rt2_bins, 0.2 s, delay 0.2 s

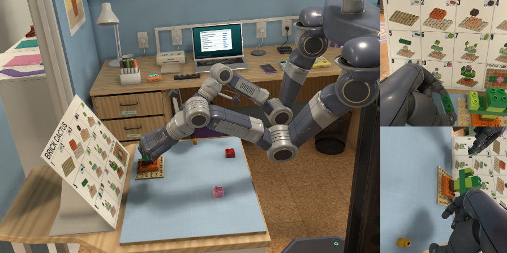R 544 -130 921, 40 -26 -88, 56 83 0, 31, tips 15 15 124, 15 78 125, 6 44 74, -10 41 65, -22 39 59. L 661 91 965, 22 -53 -82, -92 -39 1, 16, tips 16 -24 124, 16 -65 125, 6 -45 63, -10 -43 56, -22 -41 51. Base. Camera 518 1197 1606, 1 -89 -45, -100 3 -8

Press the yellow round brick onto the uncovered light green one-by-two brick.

0 125 124 120 129 129 124 173 128 128 128 128 128 128 128 128 128 128 128 128 128 128 128 134 114 134 129 129 103 252 128 128 128 128 128 128 128 128 128 128 128 128 128 128 128 128 128 128
